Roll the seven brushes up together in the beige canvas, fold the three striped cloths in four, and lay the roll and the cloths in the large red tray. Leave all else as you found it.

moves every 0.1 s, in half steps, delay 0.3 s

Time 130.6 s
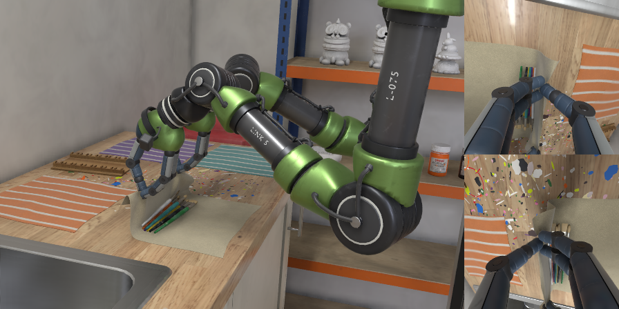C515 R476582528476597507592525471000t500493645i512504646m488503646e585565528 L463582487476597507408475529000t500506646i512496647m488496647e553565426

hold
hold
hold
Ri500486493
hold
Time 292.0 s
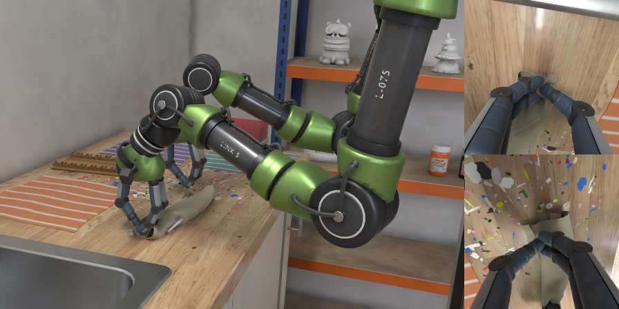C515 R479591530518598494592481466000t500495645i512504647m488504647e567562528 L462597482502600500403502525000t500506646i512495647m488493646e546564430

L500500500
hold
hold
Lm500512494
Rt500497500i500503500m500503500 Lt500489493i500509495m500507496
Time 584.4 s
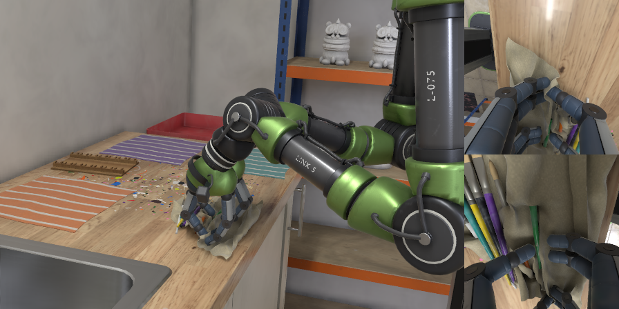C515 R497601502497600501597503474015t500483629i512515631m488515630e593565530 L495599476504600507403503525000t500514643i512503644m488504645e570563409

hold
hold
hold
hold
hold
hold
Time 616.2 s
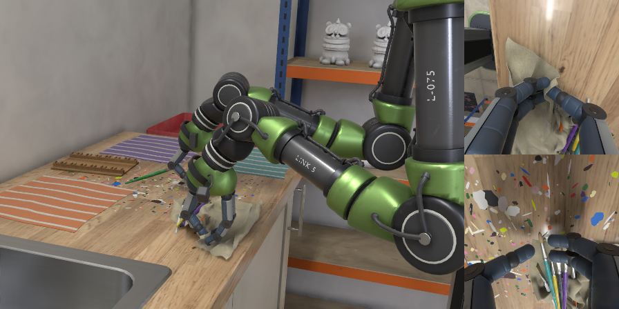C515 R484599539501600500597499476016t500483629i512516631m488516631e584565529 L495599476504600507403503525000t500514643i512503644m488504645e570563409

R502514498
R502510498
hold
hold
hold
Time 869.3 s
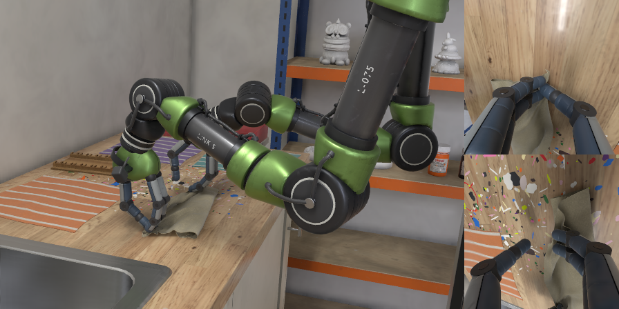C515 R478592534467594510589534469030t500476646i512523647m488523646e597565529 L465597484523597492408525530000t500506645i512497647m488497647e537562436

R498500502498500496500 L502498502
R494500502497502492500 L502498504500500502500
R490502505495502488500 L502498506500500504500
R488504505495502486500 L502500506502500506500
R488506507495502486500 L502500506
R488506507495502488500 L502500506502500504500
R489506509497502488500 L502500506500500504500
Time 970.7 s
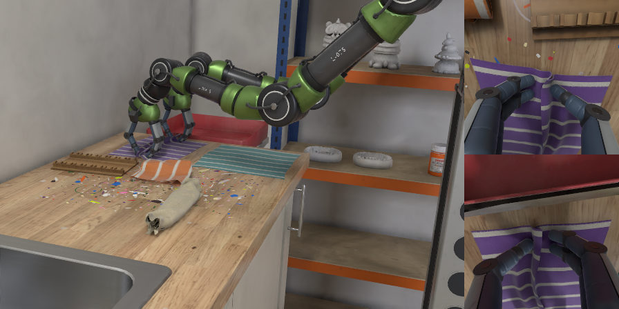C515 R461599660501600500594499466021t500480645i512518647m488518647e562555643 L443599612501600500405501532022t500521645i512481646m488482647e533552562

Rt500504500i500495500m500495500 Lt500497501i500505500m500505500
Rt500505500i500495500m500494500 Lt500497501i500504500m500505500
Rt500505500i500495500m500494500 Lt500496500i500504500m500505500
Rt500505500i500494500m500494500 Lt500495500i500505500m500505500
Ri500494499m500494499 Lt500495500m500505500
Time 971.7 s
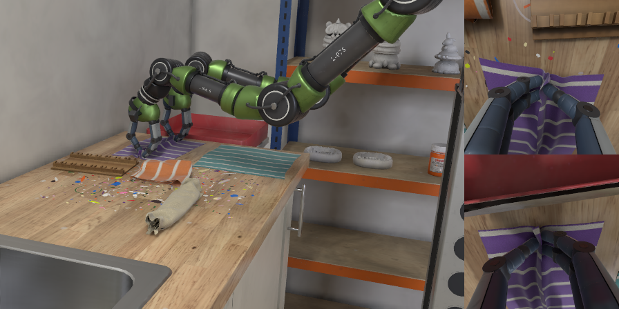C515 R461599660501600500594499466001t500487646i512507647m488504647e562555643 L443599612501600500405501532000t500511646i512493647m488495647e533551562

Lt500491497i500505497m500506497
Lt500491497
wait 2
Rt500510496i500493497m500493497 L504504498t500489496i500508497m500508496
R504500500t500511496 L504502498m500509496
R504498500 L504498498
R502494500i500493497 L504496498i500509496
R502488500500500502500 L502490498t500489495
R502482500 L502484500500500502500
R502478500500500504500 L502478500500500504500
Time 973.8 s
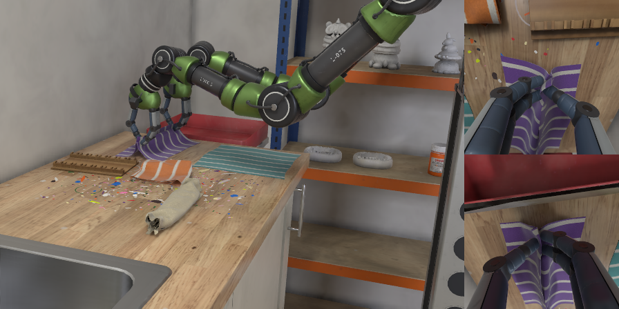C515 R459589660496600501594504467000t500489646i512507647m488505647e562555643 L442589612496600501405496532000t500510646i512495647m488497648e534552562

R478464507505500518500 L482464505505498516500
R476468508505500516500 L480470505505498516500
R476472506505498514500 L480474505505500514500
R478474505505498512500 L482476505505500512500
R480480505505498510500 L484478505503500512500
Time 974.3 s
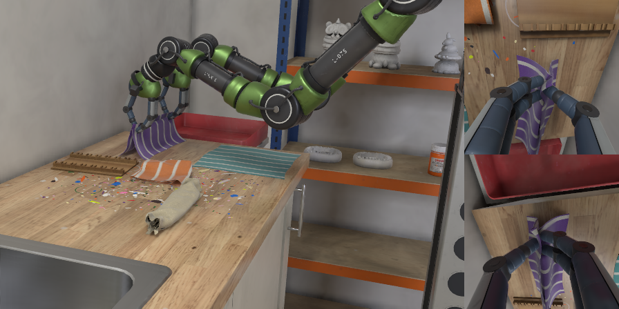C515 R455581662484599505593517469000t500489646i512507647m488505647e562556643 L439581614484599505406483530000t500510646i512495647m488497648e535553562

R482482505505500510500 L486482505503498510500
R484484505503500510500 L488484505503498510500
R488486503503500508500 L488486503
R490488503502500506500 L490488503502500506500
hold
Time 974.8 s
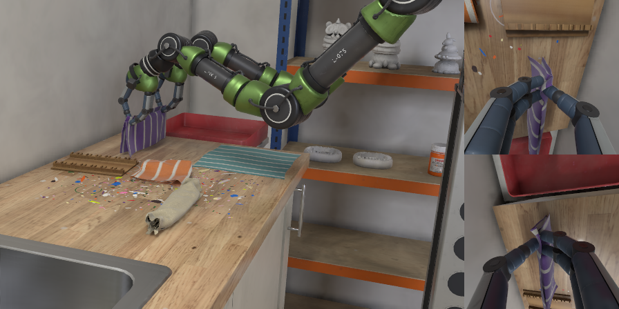C515 R450576663476597508592525470000t500489646i512507647m488505647e561555643 L434576615475597507408474529000t500510646i512495647m488497648e535553562

hold
hold
hold
hold
hold
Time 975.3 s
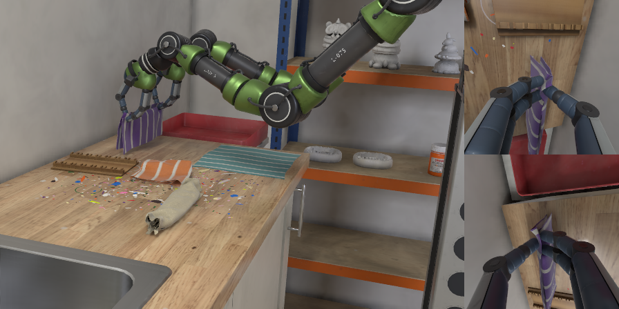C515 R448574664472596509591529470000t500489646i512507647m488505647e561554643 L432574616472596509409471528000t500510646i512495647m488497648e535552563

L502498498
hold
hold
L504498498
hold
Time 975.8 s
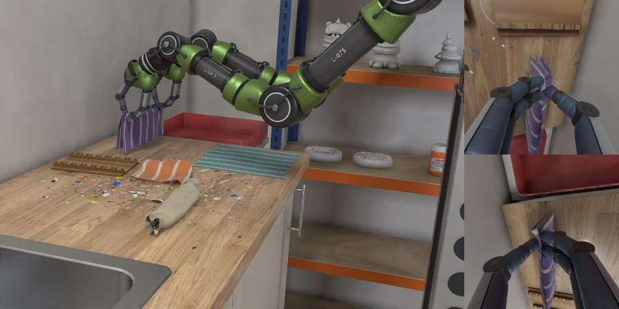C515 R448574664472596509591529470000t500489646i512507647m488505647e561554643 L432574616472596509409471528000t500510646i512495647m488497648e535552563

hold
L502498498
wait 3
R502498500
hold
hold
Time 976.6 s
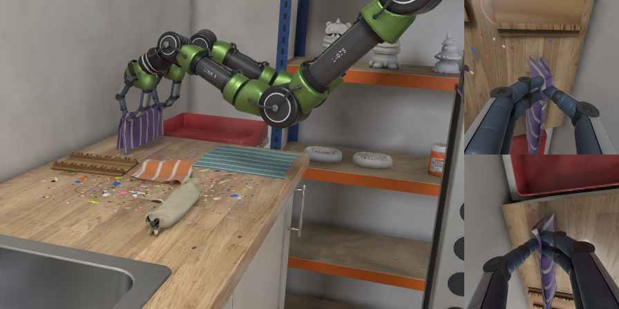C515 R448574664472596509591529470000t500489646i512507647m488505647e561554643 L432574615472596509409471528000t500510646i512495647m488497648e535553562

R506502498500500502500 L508502497500500502500
R512506497500500504500 L512506495500500504500
R518512495503500508500 L518512495503500508500
R522516493503500510500 L524516492503500510500
R527522490503500510500 L527520490503500510500
R531522490503500512500 L531524490503500512500
R535526490505500512500 L535526488505500512500
R539528487505500512500 L541528487505500512500
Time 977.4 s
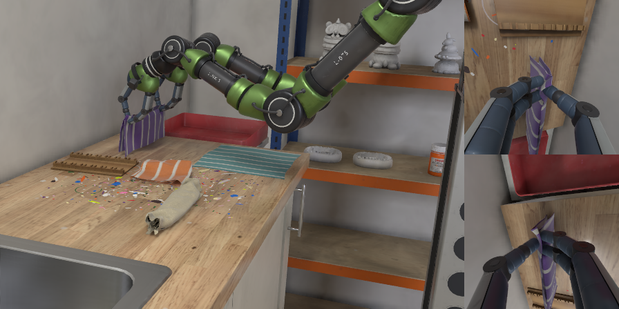C515 R450576663469595510590533471000t500489646i512507647m488505647e564557642 L434576615469594510410467528000t500510646i512495647m488497648e538556561

R543530485505500512500 L545530485505500512500
R547530485503500512500 L545530485503500512500
R547530485503500512500 L545530485503500512500
R547530487503500512500 L545530485503500512500
R545530487505500512500 L545528487505500512500
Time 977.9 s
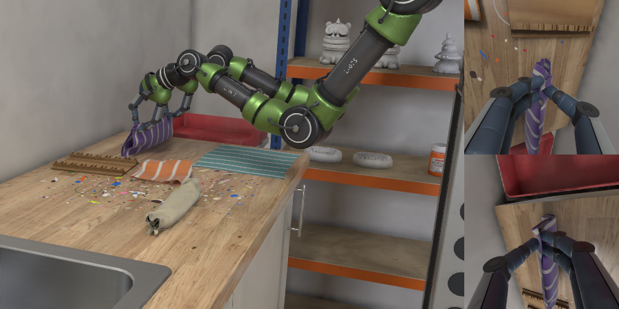C515 R456582661461591512587541472000t500489646i512507647m488505647e575565640 L441582613461591512413459527000t500510646i512495647m488497648e548564556

R545528487505500510500 L545528485503500512500
R545526485503500510500 L547528485503500510500
R547526485503500510500 L547528485503500510500
R547526485503500510500 L545524485503500508500
R543524485503500508500 L543522487503500508500
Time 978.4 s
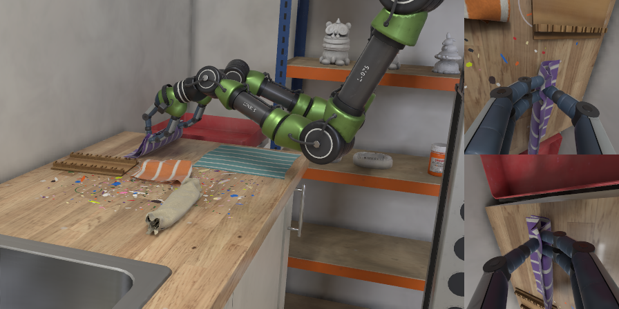C515 R465588658454588515583548473000t500489646i512507647m488505647e589571638 L450588610454587514417451526000t500510646i512495647m488497648e560570550

R539520487502500506500 L539518487502500506500
R535516490502500506500 L535518488502500506500
R532512492 L531514490
R526510492500500504500 L526512492500500504500
R520508493 L522506495
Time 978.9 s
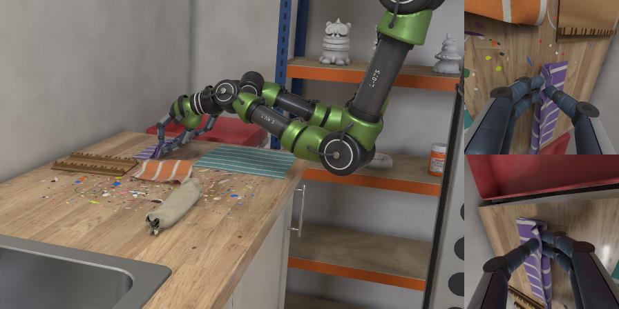C515 R473593656449584516580554474000t500489646i512506647m488505647e601575636 L458593607449585516419447525000t500510646i512495647m488497648e570574544

R516506495500500502500 L516504495
L510502495500500502500
hold
hold
hold
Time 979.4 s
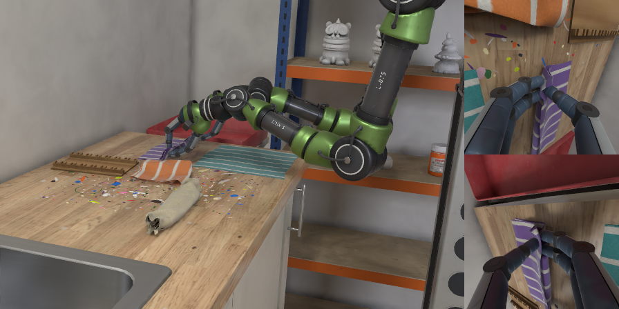C515 R479595654446583517579556474000t500489646i512506647m488505647e607576635 L464595606446583516421444525000t500510646i512495647m488497648e575576540

R504498498t500510496i500494497m500493497 Lt500490496i500507497m500508496
R506498498t500502498i500502499m500502499 L506498498t500498498i500499498m500499498
R510496497t500488499i500516500m500517500 L510496497t500511500i500485500m500484500
R514494495t500479500i500524500m500524500 L514496495t500520500i500481500m500476500
R518492495t500479500i500523500m500522500 L518494495t500520500i500479500m500476500
R522492493i500514500m500515500 L522492493500500498500t500512500i500486500m500485500
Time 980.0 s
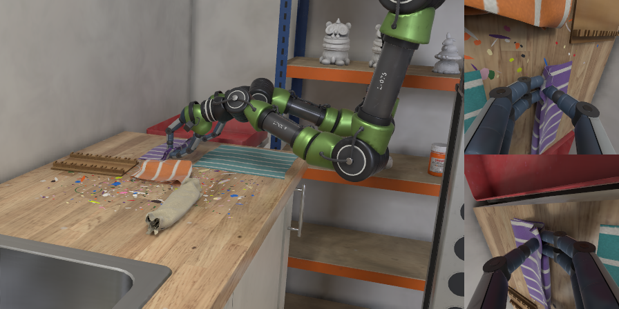C515 R480596654446583517579556474001t500489646i512507646m488506647e608576635 L464595605446583516421444525000t500510646i512494647m488496647e575576540

R526488492500500498500 L526488492500500496500
R529486490500500494500 L528484492500500494500i500497500m500498500
R529480490497500492500 L532480492498500494500
R527476490495502492500 L533476490497500492500
R520472493491510493500 L533474490497500490500
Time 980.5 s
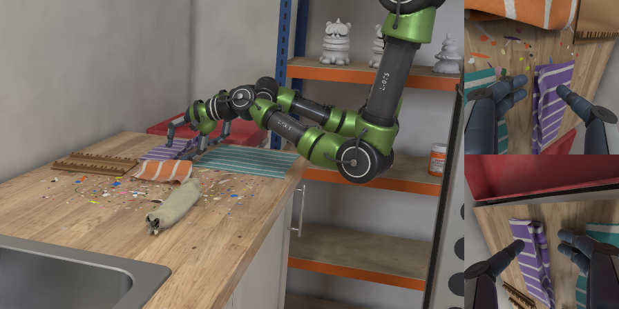C515 R484594653447583517579556474047t500467645i512531646m488531647e611577635 L468594604447583516421445525041t500530645i512472647m488471647e578576538

R510470493489516491500 L533470488497500488500
R502466494485524489500 L531468488495500488500
R497464490483528489500 L529468488495500486500
R497464486481530487500 L527470488495500486500
R495466484479532487500 L527470488495500484500
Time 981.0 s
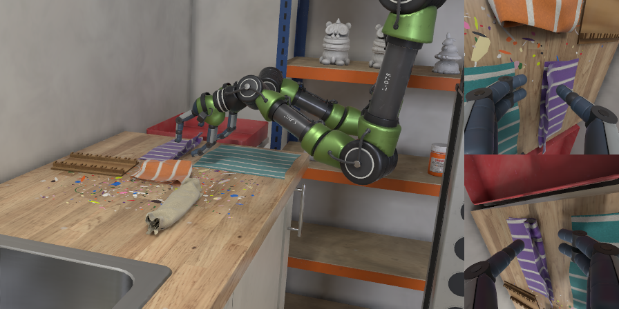C515 R488589651453587515580550467048t500466645i512532646m488532647e611577635 L475589602452587515417450526042t500530646i512471647m488471647e579577537

R493472482479536487500 L529472486495500484500
R491480481479540487500 L531476486495500484500
R487486481481542487500 L531480486495500486500
R483488479483544487500 L531482486495500486500
R478490477485544487500 L531484486497500486500
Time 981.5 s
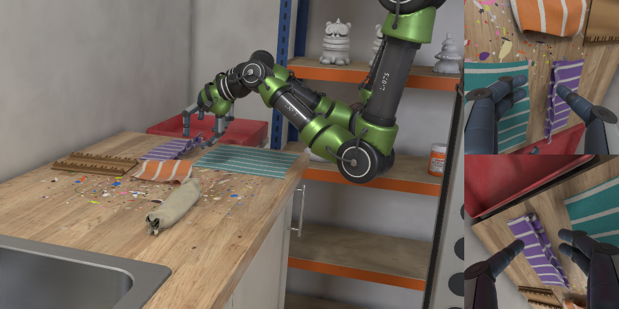C515 R487583648463592512574537443048t500466645i512532646m488532647e600575634 L481583600462592512413460527042t500530646i512471647m488471647e578576538

R472490478485544487500 L529486486497500486500
R468492476485544487500 L529488486497500486500
R466492478485544487500 L529488486495500488500
R466494478485544487500 L529490488495500488500
R466494478483544489500 L527490488495500488500
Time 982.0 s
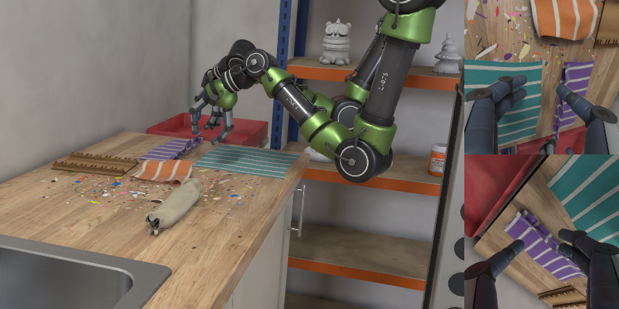C515 R482581644475596510555522419048t500466645i512532646m488532647e585570631 L487580597471595509409469528042t500530646i512471647m488471647e577576539

R466496478485544489500 L527492488495500486500
R468496478487544489500 L527492488495500486500
R471500480489544489500 L525494490497500488500
R473502482491544491500 L525494490497500488500
R477508484493542492500 L523494490497500488500
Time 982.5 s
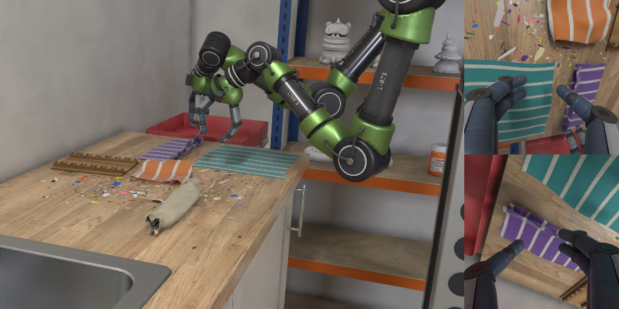C515 R475581639486599505528509404048t500466645i512532646m488532647e569561629 L492579594479598506407478529042t500530646i512471647m488471647e576576540

R479510483495538492500 L521494491495500488500
R479514485495534492500 L520496493495500490500
R481514487496532494500 L520496495497500492500
R483516487496530494500 L518496495497500492500
R485514489498528496500 L516496495497500492500
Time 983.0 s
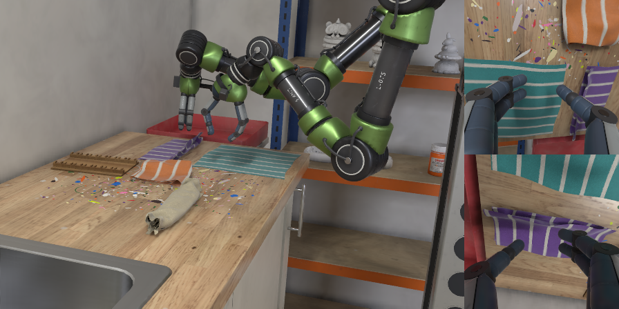C515 R469582635494600503498503400048t500466645i512532646m488532647e557550627 L497578592487599504405487530042t500530646i512471647m488471647e575576540

R485514489498524496500 L514498495497500492500
R487512491498520496500 L514498495
R489510493496518496500 L512498495498500494500
R494508494498516496500 L510498497
hold
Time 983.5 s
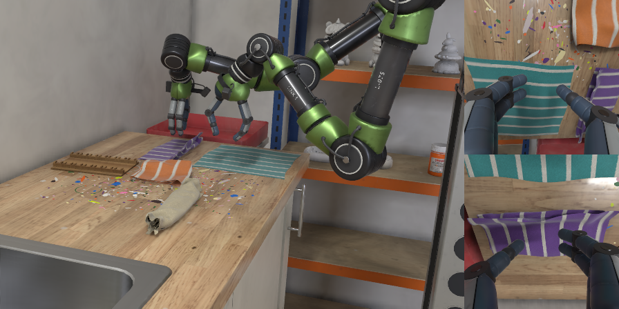C515 R466586633498600502478501402048t500466645i512532646m488532647e549541625 L500578591493600502405493530042t500530646i512471647m488471647e575575541

R500502498 L506500500
hold
hold
L502498500
hold
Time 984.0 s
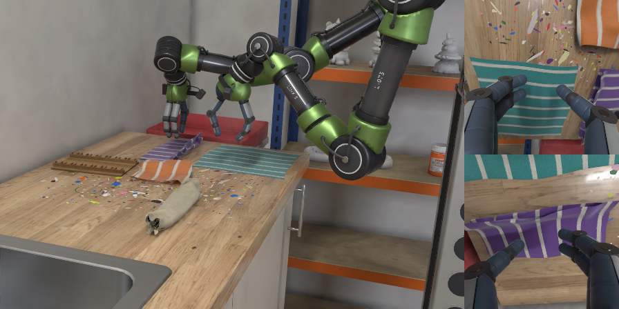C515 R464587632500600501470501405048t500466645i512532646m488532647e545536625 L501578590495600501405495530042t500530646i512471647m488471647e574575541

hold
hold
R504498502
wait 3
R500502504498502502500t500496500i500505500m500505500
R496504506t500488500i500513500m500513500
R495510510500502504500t500487500i500513500m500513500
R493512511500504504500t500491500
R493516511500504504500
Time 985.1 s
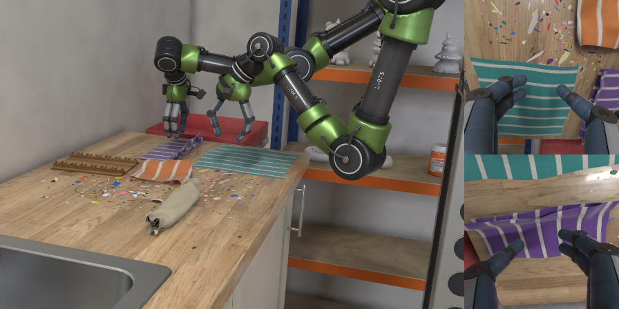C515 R464588632500600500470500405049t500466645i512532646m488533647e545536625 L501577590495600501405495530042t500530646i512471647m488471647e574575541

R495518510500506506500
R499520510
R505522510502506506500
R509524507502506506500
R512522505503506508500
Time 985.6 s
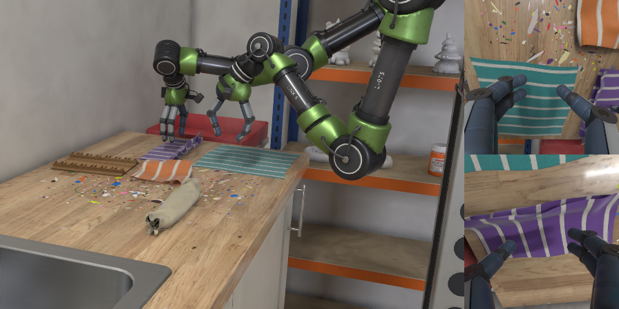C515 R462590634498600500468499405074t500454645i512545647m488545647e544535626 L501577590495600501405495530042t500530646i512471647m488471647e574575541

R518518501500506506500
R522512497500504506500
R526506494
R528502492500502504500
R528500492
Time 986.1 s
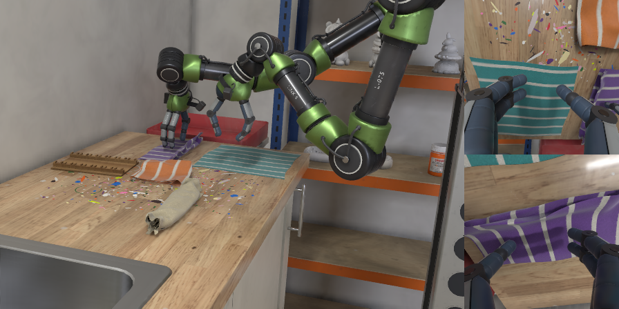C515 R463595636493600502464499407074t500454645i512545646m488545647e547539627 L501577590495600501405495530042t500530646i512471647m488471647e574575541

R530500492502500502500
R530500492
R528500492
R528502492
R528502492
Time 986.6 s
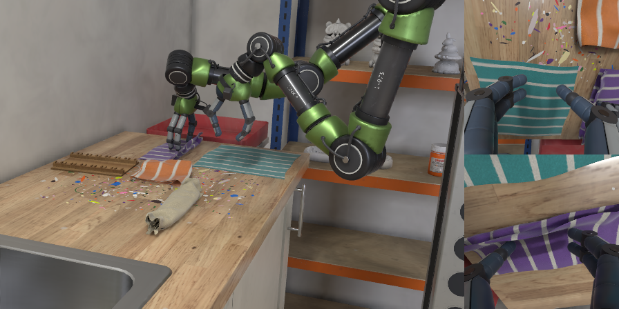C515 R468596634491600502462498407074t500454645i512545646m488545647e552546627 L501577590495600501405495530042t500530646i512471647m488471647e574575541

R526502492
R524502494
R520502495
R516504497
R510502497500500502500
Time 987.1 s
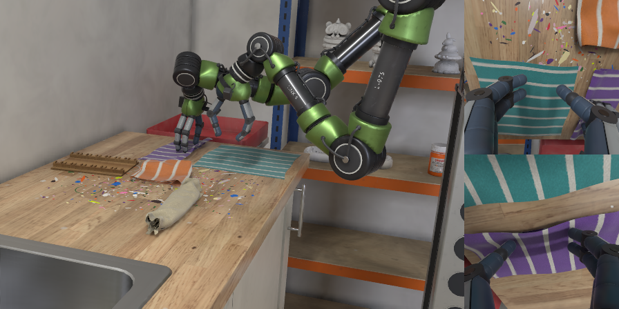C515 R473597633491600503463499407074t500454645i512545646m488545647e557551626 L501577590495600501405495530042t500530646i512471647m488471647e574575541

hold
hold
hold
R502492500500500502500t500505500i500496500m500496500
R500486500500498504500t500512500i500488500m500488500
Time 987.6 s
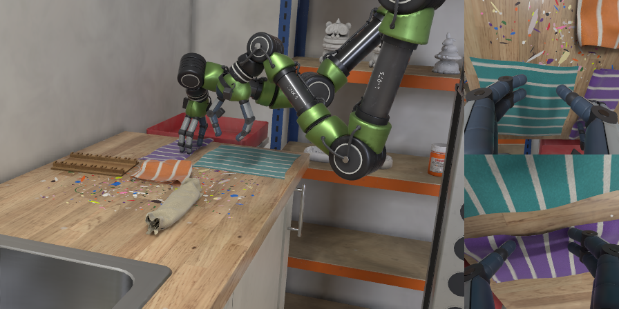C515 R476598632490599503463499407074t500454645i512545646m488545647e560553626 L501577590495600501405495530042t500530646i512471647m488471647e574575541

R494480502502498506500t500512500i500488500
R490478503502496506500t500502500i500499500m500499500
R482476501502494502500t500505499i500496499m500496499
R474478500500492498500t500501500i500499500m500499500
R468482500497492492500t500506500i500495500m500495500
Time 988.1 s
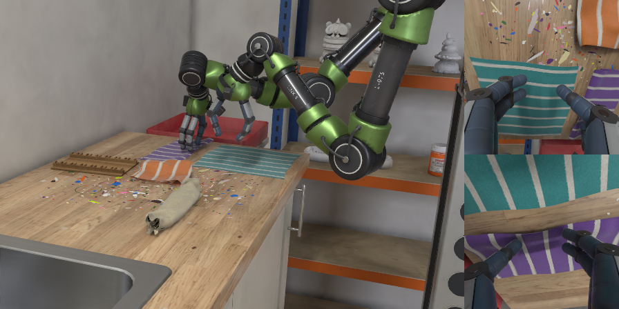C515 R475596632488599503464498407054t500464645i512535647m488536647e560554626 L501577590495600501405495530042t500530646i512471647m488471647e574575541

R464486500497494488500t500501500i500498500m500497500
R466494500495494486500t500502500i500498500
R470498500495496486500t500499500
R478502501495496488500
R486502501497498490500
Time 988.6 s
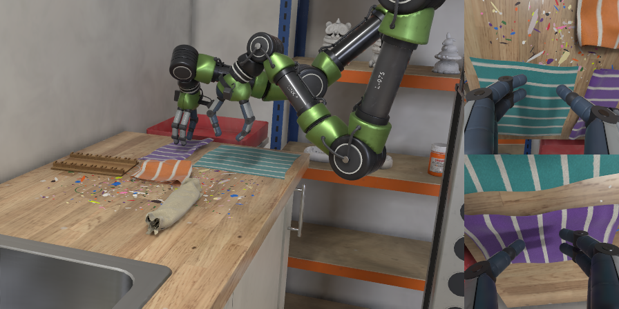C515 R469592632492600502468499405048t500467645i512533646m488533647e554548625 L501577590495600501405495530042t500530646i512471647m488471647e574575541

hold
R498500502
hold
hold
hold
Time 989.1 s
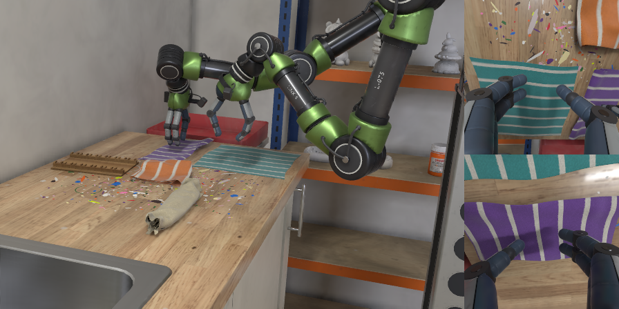C515 R465593632499600500470499405049t500467645i512532646m488533646e546538626 L501577590495600501405495530042t500530646i512471647m488471647e574575541

R502504500
R502512500
R502518500
R502522502498500500500
R502522502
R502518502
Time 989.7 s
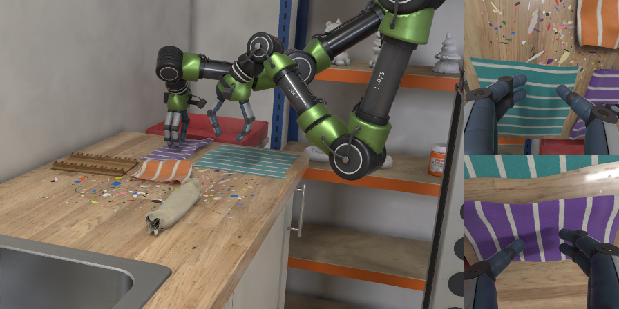C515 R465594632500600500470500405049t500467645i512532646m488533646e546537626 L501577590495600501405495530042t500530646i512471647m488471647e574575541

R500512502
R502508502
hold
hold
Rt500504500i500496500m500496500
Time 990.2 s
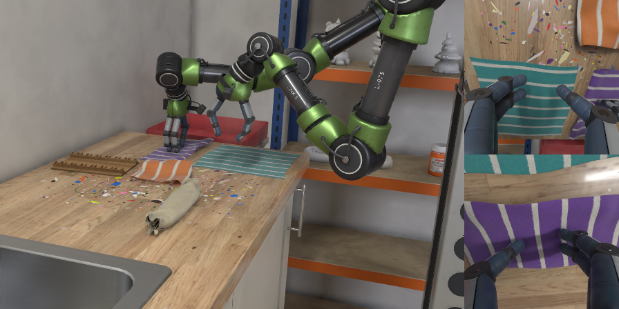C515 R464599632500600499470499405049t500467645i512532646m488533646e545537626 L501577590495600501405495530042t500530646i512471647m488471647e574575541

Rm500495500
R502502500t500504500i500495500
Rt500504500i500495500m500495500
Rt500504500m500495500
Rt500504500i500496500
Rt500504500i500496500m500495500
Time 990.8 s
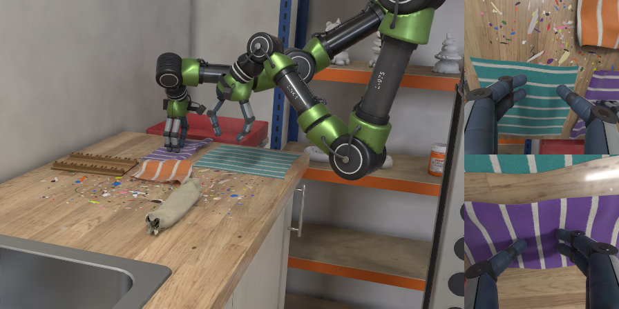C515 R464599632500600499470499405042t500470645i512529646m488529646e545537626 L501577590495600501405495530042t500530646i512471647m488471647e574575541

Rt500504500i500496500m500495500
Rt500504500i500496500
Rt500504500i500496500m500495500
Rt500504500i500496500m500495500
Ri500496500
